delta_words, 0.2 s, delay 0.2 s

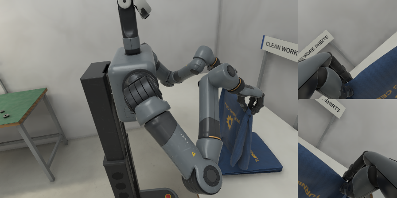R 369 449 614, 17 99 2, 98 -17 4, 2, tips 18 34 124, 24 53 126, 6 52 125, -13 48 121. L 365 448 818, 17 98 0, -98 17 -3, 5, tips 13 -32 124, 24 -53 126, 6 -54 125, -13 -50 122. Base. Camera 1655, -5 51 86, 99 11 0

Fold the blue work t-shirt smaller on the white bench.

R left 3 up 1 tipaway 0 close 2t501521492i499487494m500494497r500500500 L left 3 up 1 tipaway 0 close 5t506478492i499512495m500508496r501502498 B432500500
